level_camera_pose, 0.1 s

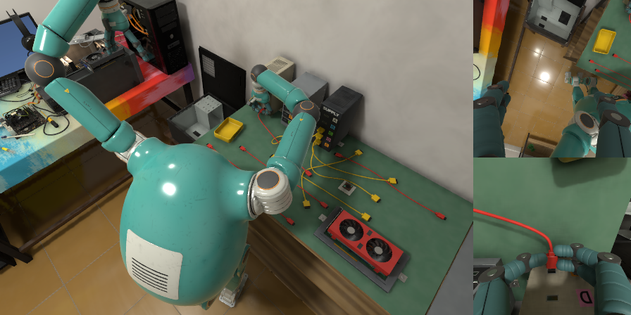R 80 893 972, 6 99 10, -74 -2 67, 9, tips 0 -15 129, 12 10 130, -12 13 130. L -401 502 867, 0 100 0, 91 0 -41, 126, tips 0 75 145, 12 -74 147, -12 -74 147. Base. Camera 1722, -3 79 62, 100 4 0
R520723493506599510426498567009t500500500i500500500m500500500 L400625467500600500591500459126t500500500i500500500m500500500 B500500500

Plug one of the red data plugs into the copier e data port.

R521723494507599510426498567000t500507496i500494497m500493497
